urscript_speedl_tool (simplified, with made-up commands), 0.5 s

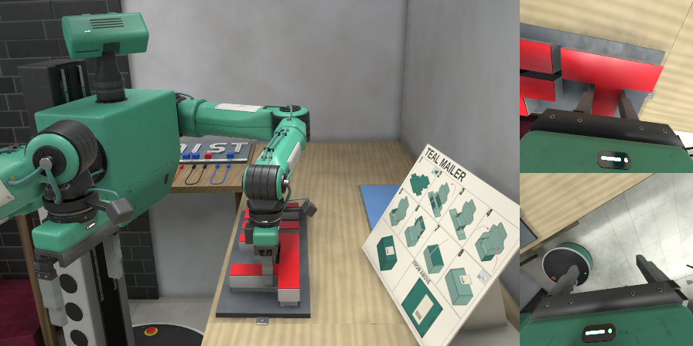R -260 384 603, 0 100 0, -36 0 -93, 110. L -5 559 924, 0 100 0, -8 0 -100, 43. Base. Camera 606, -1 34 94, 100 4 0

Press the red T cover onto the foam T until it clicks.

right: speedl(in_tool([0.000, 0.000, 0.000, 0.00, 0.00, 0.00]), a=5)
right: rq_move(0)
left: speedl(in_tool([0.000, 0.000, 0.027, 0.00, 0.00, 0.00]), a=5)
left: rq_move(179)
set_base([0.000, 0.000, 0.000])
